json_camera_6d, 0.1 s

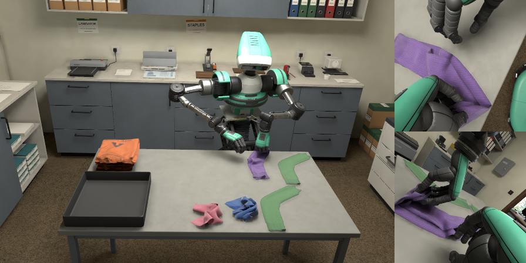R 249 112 1974, 29 93 22, 79 -10 -61, 20, tips 15 29 124, 21 65 125, 4 65 125, -12 65 121, -28 68 110. L 385 101 2031, 24 52 82, 40 -82 40, 0, tips 16 -44 122, 21 -58 125, 4 -54 124, -13 -51 122, -27 -54 109. Base. Camera 1012, 3 -90 -44
{"right": {"position": [0.249, 0.112, 1.974], "rotation": [0.546, -0.349, 0.762, 0.788, -0.097, -0.608], "gripper": 0.020, "thumb": [0.015, 0.029, 0.124], "index": [0.021, 0.065, 0.125], "middle": [0.004, 0.065, 0.125], "ring": [-0.012, 0.065, 0.121], "little": [-0.028, 0.068, 0.110]}, "left": {"position": [0.385, 0.101, 2.031], "rotation": [-0.887, -0.230, 0.401, 0.396, -0.824, 0.404], "gripper": 0.000, "thumb": [0.016, -0.044, 0.122], "index": [0.021, -0.058, 0.125], "middle": [0.004, -0.054, 0.124], "ring": [-0.013, -0.051, 0.122], "little": [-0.027, -0.054, 0.109]}, "base": [0.000, 0.000, 0.000]}

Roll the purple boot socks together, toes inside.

{"right": {"position": [0.249, 0.112, 1.974], "rotation": [0.546, -0.348, 0.762, 0.788, -0.097, -0.608], "gripper": 0.021, "thumb": [0.015, 0.030, 0.124], "index": [0.021, 0.065, 0.126], "middle": [0.004, 0.065, 0.125], "ring": [-0.012, 0.066, 0.121], "little": [-0.028, 0.067, 0.109]}, "left": {"position": [0.389, 0.100, 2.038], "rotation": [-0.887, -0.233, 0.399, 0.391, -0.838, 0.381], "gripper": 0.000, "thumb": [0.019, -0.066, 0.111], "index": [0.020, -0.042, 0.119], "middle": [0.005, -0.048, 0.121], "ring": [-0.013, -0.051, 0.122], "little": [-0.027, -0.054, 0.109]}, "base": [0.000, 0.000, 0.000]}
